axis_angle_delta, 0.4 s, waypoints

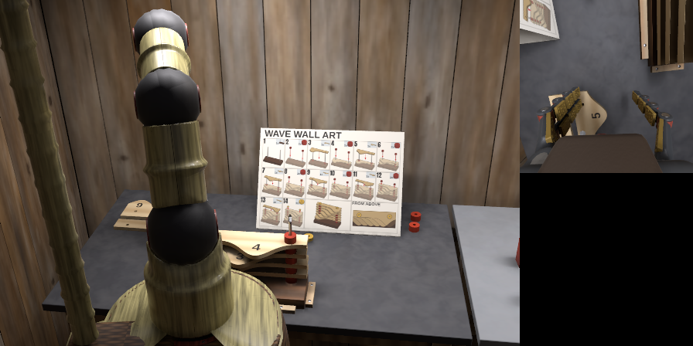R 589 53 100, -4 -12 -99, -97 25 1, 105. Camera -888 -145 1015, 88 1 -47, -2 -100 -4

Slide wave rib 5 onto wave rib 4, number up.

position: 7.0 6.9 -4.7; rotation: 0.88 -0.26 0.39 7.9; gripper: 10.9
